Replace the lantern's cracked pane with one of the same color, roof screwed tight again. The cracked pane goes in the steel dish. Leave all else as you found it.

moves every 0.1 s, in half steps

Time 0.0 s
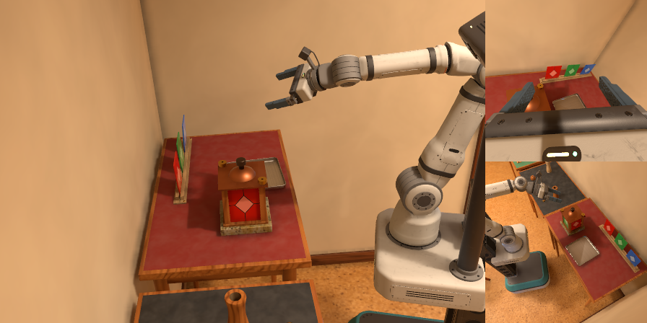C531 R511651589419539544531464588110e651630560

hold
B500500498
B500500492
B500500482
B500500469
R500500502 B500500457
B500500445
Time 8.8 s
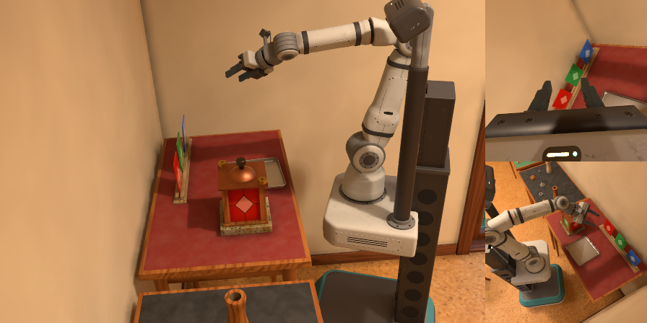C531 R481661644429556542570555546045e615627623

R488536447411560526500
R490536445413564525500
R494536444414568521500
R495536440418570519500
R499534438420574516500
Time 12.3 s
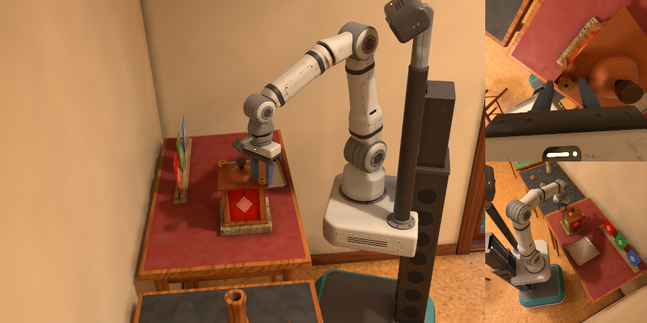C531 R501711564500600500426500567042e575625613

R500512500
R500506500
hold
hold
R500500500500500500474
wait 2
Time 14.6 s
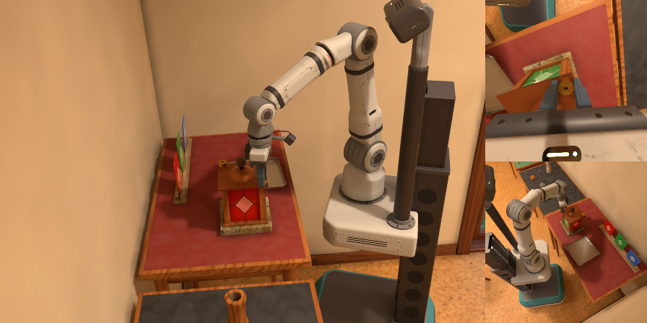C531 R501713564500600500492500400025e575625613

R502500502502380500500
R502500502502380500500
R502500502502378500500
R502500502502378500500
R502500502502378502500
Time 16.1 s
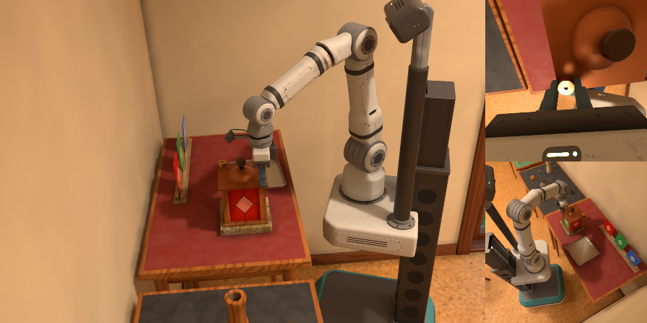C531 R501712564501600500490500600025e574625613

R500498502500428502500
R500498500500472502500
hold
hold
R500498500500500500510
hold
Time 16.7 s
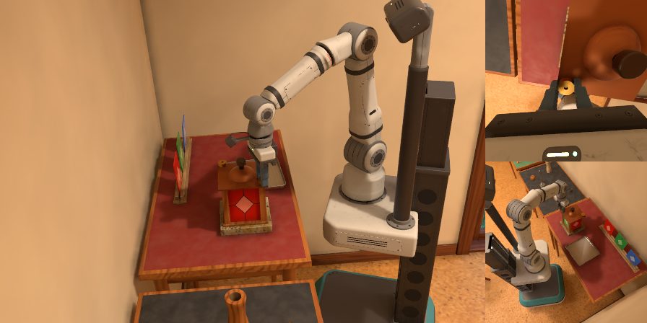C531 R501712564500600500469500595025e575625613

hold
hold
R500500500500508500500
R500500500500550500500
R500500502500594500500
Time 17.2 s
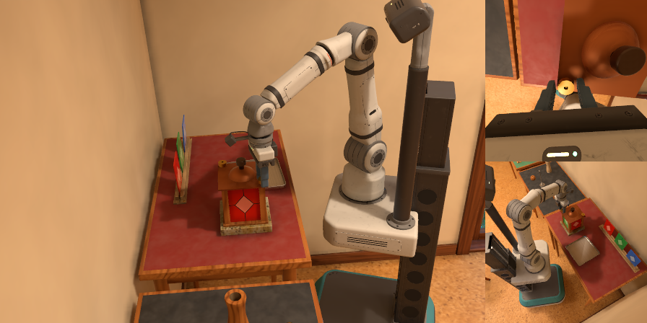C531 R501712564500600500483500599035e575625613

R500500500500616500500
R500500500500620500500
R500500500500620500500
R500500500498620500500
R500500500498620500500
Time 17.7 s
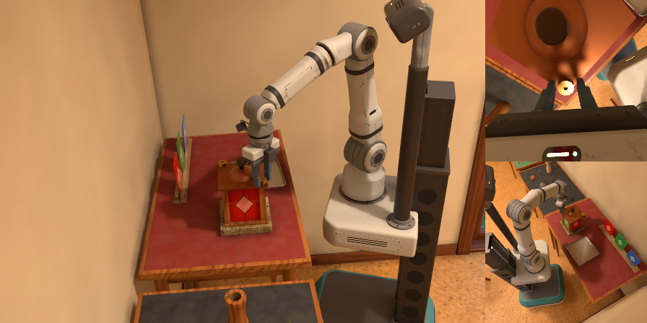C531 R501712564500600500579500562035e575625613

R500500500500620500500
R500500500500620498500
R500500500498620500500
R500500502498622500500
R502500500500622500500
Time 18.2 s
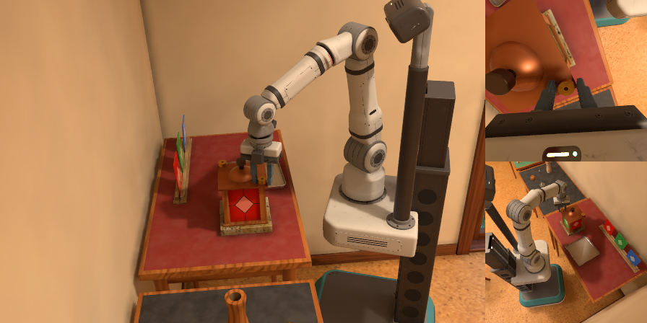C531 R501712564500600500591500458035e575625613

R500500500500620498500
R500500500498620498500
R500498500498620500500
R500498500500620500500
R500500500500620500500
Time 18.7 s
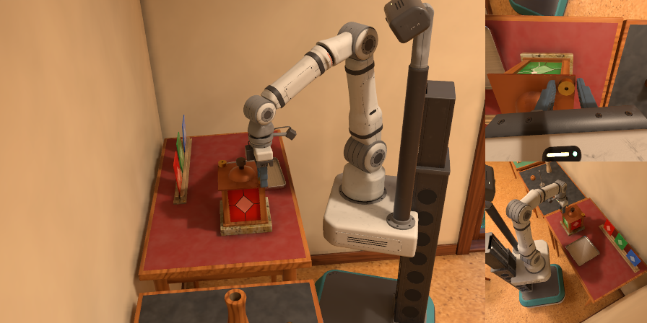C531 R501712564500600500504500400035e575625613

R500500500498620500500
R500500500498620500500
R500500500498620500500
R500500500500620498500
R500500500500614498485
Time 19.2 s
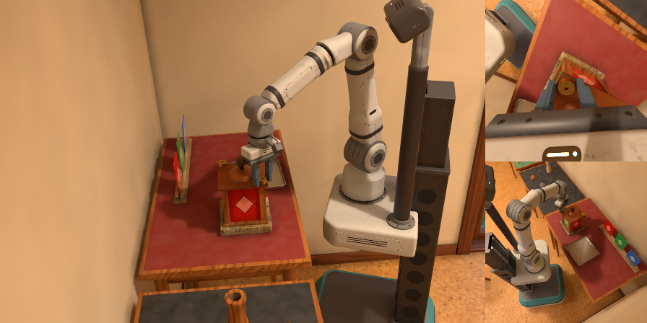C531 R501712564500600500413500451035e575625613

R500500500500572500500
R500500500500528500500
hold
hold
hold
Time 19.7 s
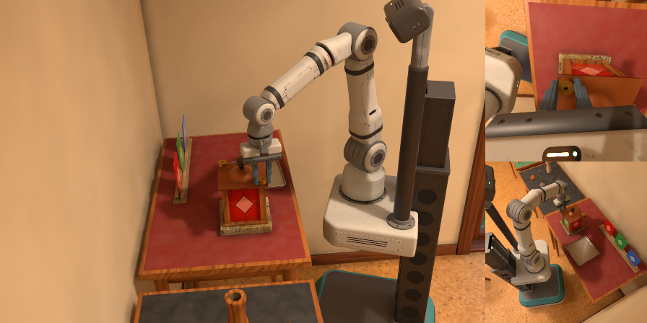C531 R501712564500600500402500482026e574625613

R502498500500490500500
R502498500500450500500
R502498500500406500500
R502498500500384500500
R502498500500380502500
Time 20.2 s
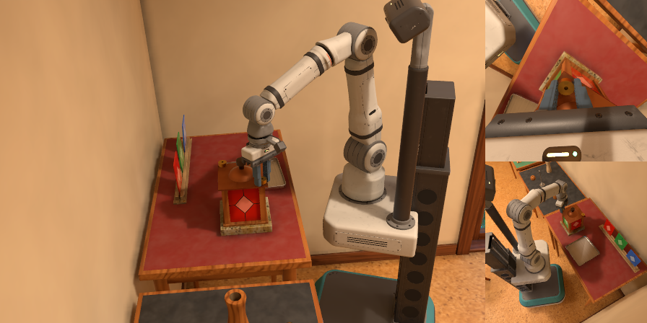C531 R501712564500600500434500425026e574625613

R502498500500378502500
R502498502500378500500
R502498502502378500500
R502498502502378500500
R502498502502378500500
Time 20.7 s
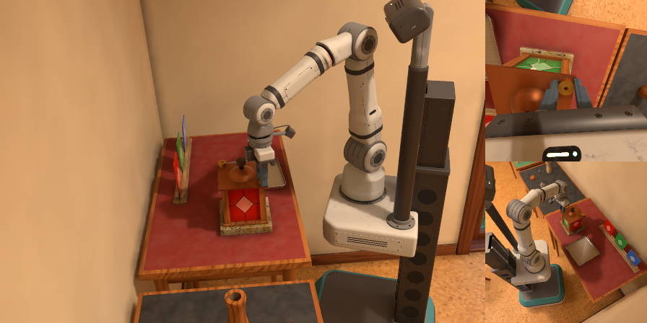C531 R501712564500600500537500407026e575625613

R502498502502378500500
R502498502502378500500
R502498502502378500500
R502498500502378502500
R502498500500380502500
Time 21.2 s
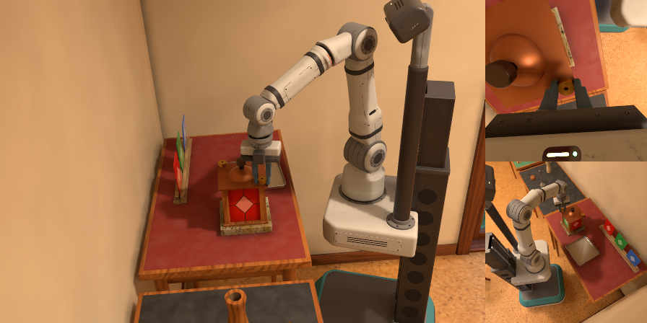C531 R501712564500600500600500492026e575625613

R502498500500380500500
R502498500502380500500
R502498500502378502500
R502498500500378502500
R502498500500380500500
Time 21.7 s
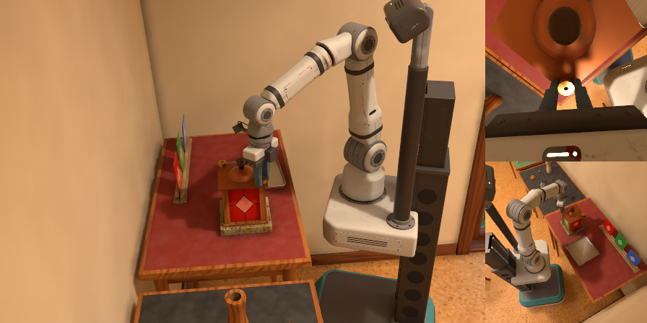C531 R501712564500600500553500585026e575625613

R502498502500380500500
R502498502500380500500
R502498502500386500500
R502498502500428500500
R502498502500472500500
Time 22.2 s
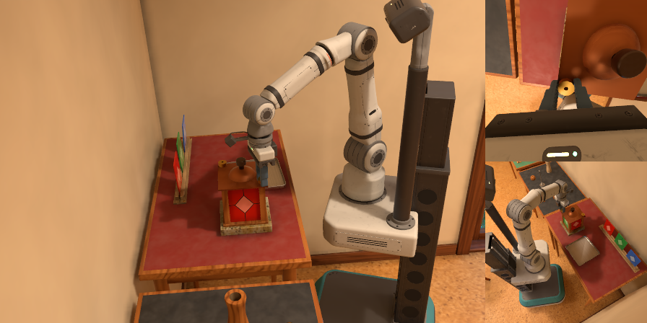C531 R501712564500600500470500595026e575625613

hold
hold
R500500500
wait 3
R500500500500500500510
hold
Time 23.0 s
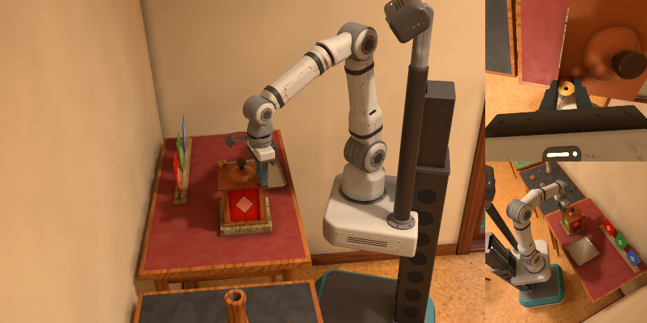C531 R501712564500600500469500595026e574625613

hold
hold
R500498500500504500500
R502498502500540500500
R502498502500586500500
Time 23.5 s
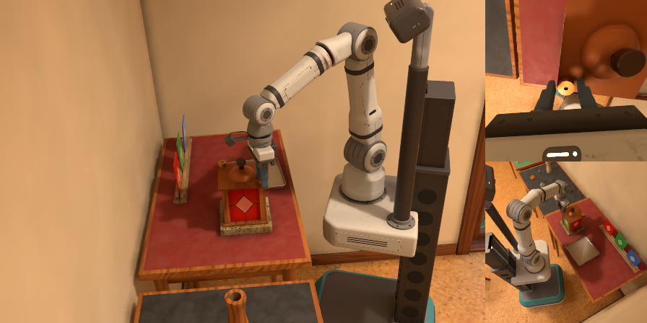C531 R501712564500600500480500598036e575625613

R502500500500612500500
R500500500500620500500
R500500500500620500500
R500498500500620500500
R500500500498620500500
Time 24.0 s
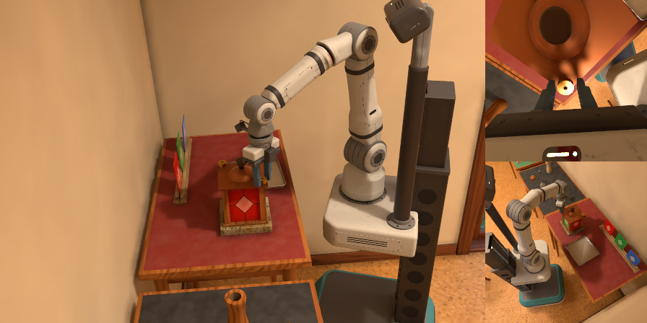C531 R501712564500600500576500565036e575625613

R500500500498622500500
R500500502500622500500
R500500500500620498500
R500500500498620498500
R500498500498620500500
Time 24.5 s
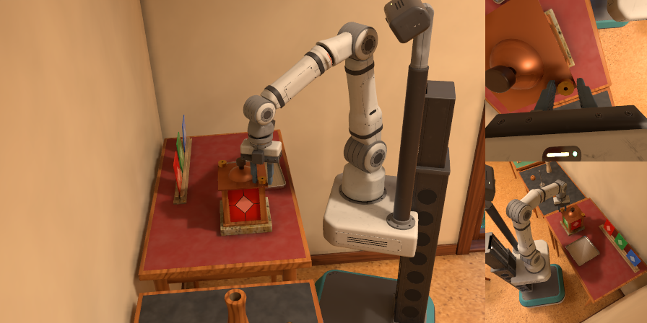C531 R501712564500600500592500462036e575625613

R500498500500620500500
R500500500500620500500
R500500500500620500500
R500500500498620500500
R500500500498620500500
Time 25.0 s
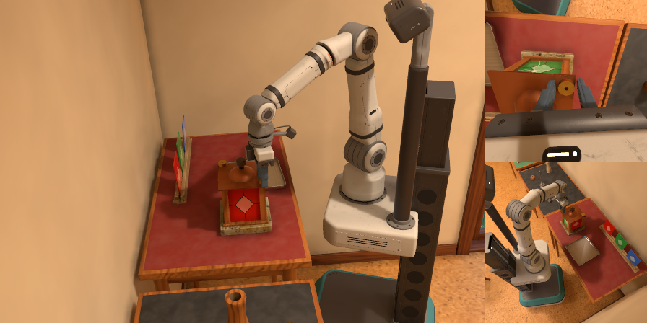C531 R501712564500600500508500400036e575625613

R500500500498620498500
R500500500498620498500
R500500500500622500500
R500500500500622500500
R500500500498616500485
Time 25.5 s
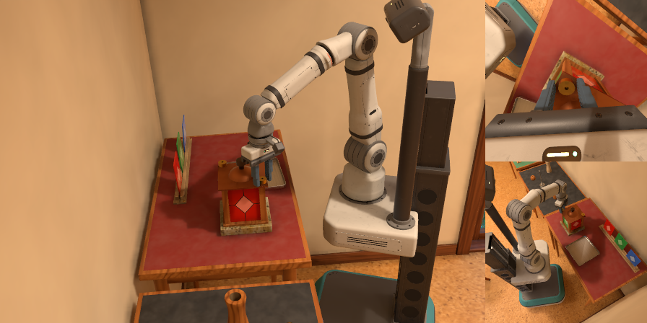C531 R501712564500600500415500448036e575625613

R500500500498580500500
R500498500500534500500
hold
hold
R502500500500500500500
R502500500500498500494
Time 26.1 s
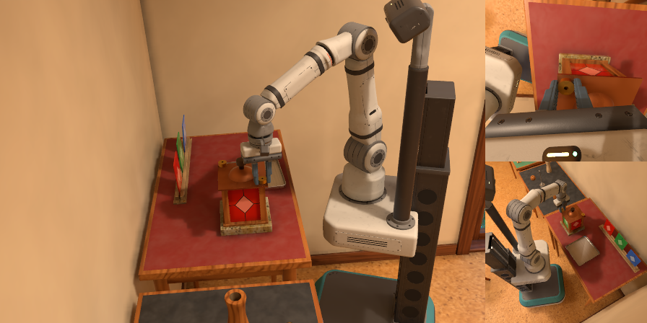C531 R501712564500600500402500481026e575625613

R502500500500460500500
R502500500500414500500
R502500500500386500500
R502500500502378500500
R502500500502378500500
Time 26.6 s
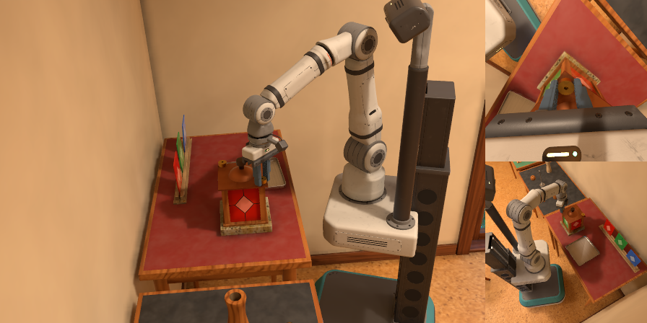C531 R501712564500600500439500420026e575625613

R502500502502378500500
R502500502500378500500
R502500502502378500500
R502500502502378500500
R502498502502378500500
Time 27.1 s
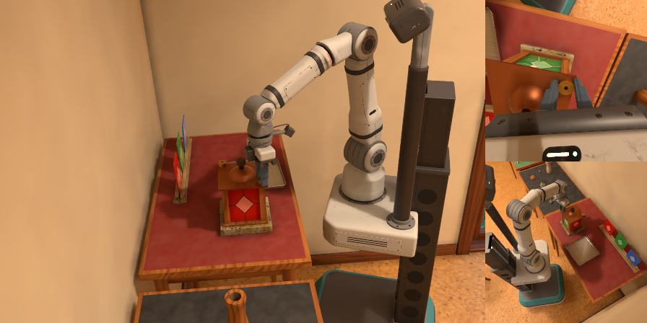C531 R501712564500600500543500410026e575625613

R502498502502378500500
R502498502502378502500
R502498502502378502500
R502498502502378500500
R502498502502378500500
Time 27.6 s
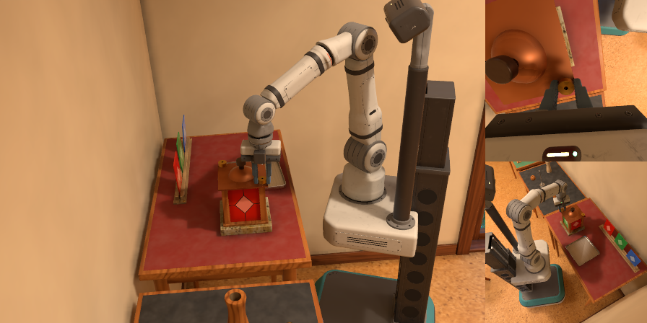C531 R501712564500600500600500498026e575625613

R502498502502378502500
R502498502500378502500
R500498502500378500500
R500498502502378500500
R500498502502380502500
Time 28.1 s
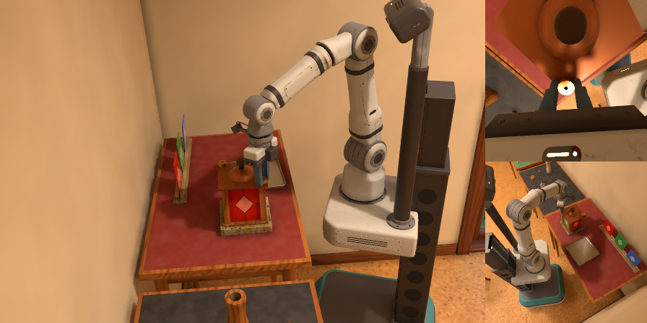C531 R501712564500600500547500588026e575625613

R500498502500380502500
R500498502500382500500
R500498502502418500500
R500498502500466500500
hold
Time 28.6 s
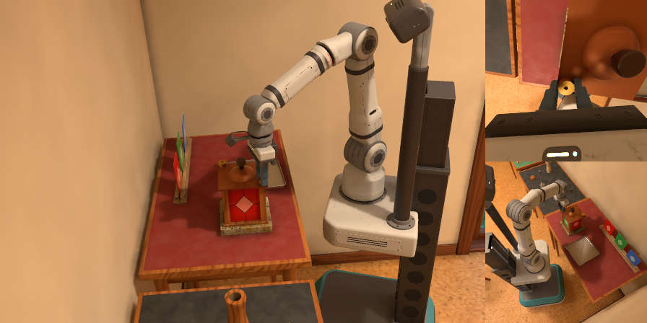C531 R501712564500600500469500595026e575625613

hold
R500498502500500500510
R500498502500500500509
hold
hold
R502500498502504500500
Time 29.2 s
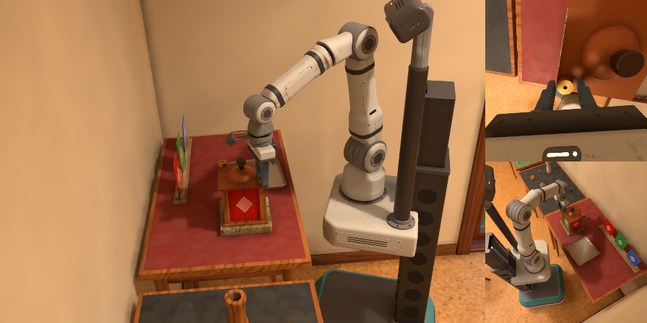C531 R501712564500600500469500595035e575625613

R502500500500540500500
R500500500500586500500
R500500500500614500500
R500500498500620500500
R500500500498620500500
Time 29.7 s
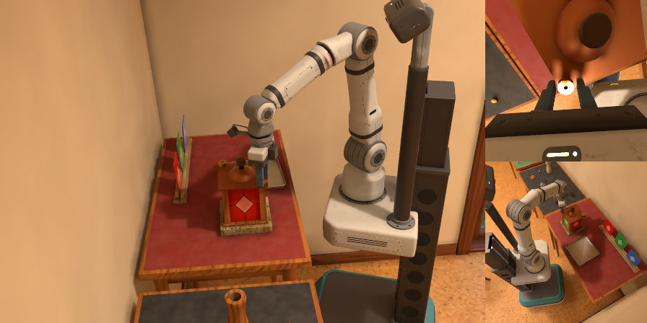C531 R501712564500600500541500591035e575625613

R500500502498620500500
R500500502498620500500
R500500500500620498500
R500500500500620498500
R500500500500620500500
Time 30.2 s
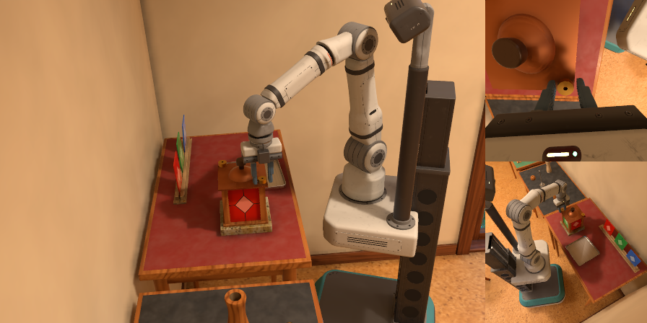C531 R501712564500600500600500505035e575625613

R500498500500620500500
R500498500498620500500
R500500500498622500500
R500500500498622500500
R500500500500620498500
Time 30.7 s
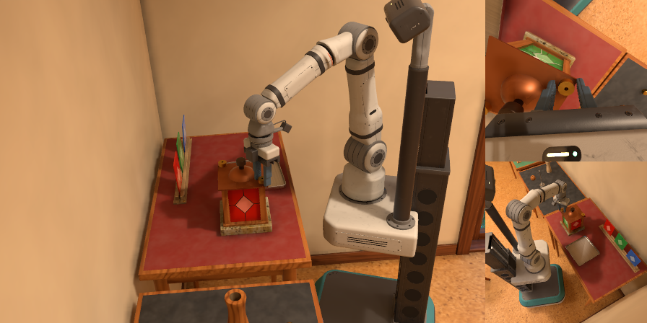C531 R501712564500600500550500413035e575625613

R500500500500620498500
R500500500498620500500
R500500500498620500500
R500500500500620500500
R500500500500620500500
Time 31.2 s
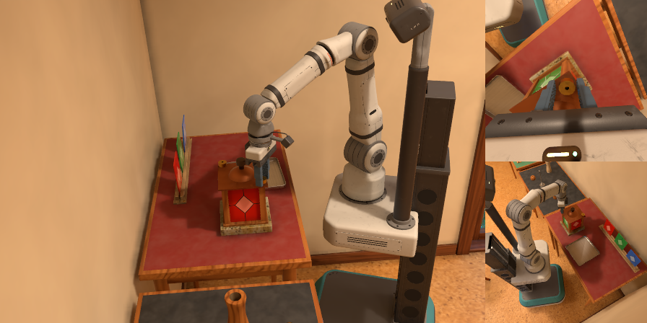C531 R501712564500600500445500416035e575625613

R500498500498620500500
R500498500498618500485
R500500500500582500500
R500500500500534500500
hold
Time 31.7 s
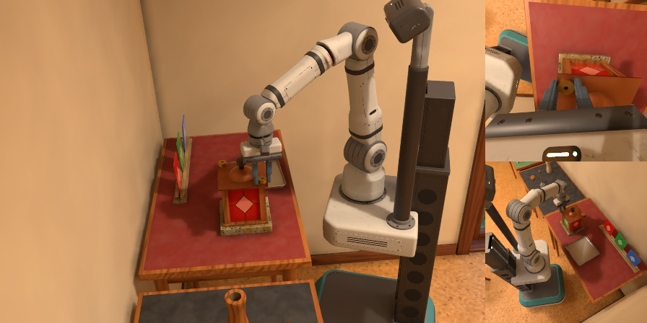C531 R501712564500600500402500481027e575625613

R502500500500496500500
R502500500500460500500
R502500500500414500500
R502500500500386500500
R502500500502378500500
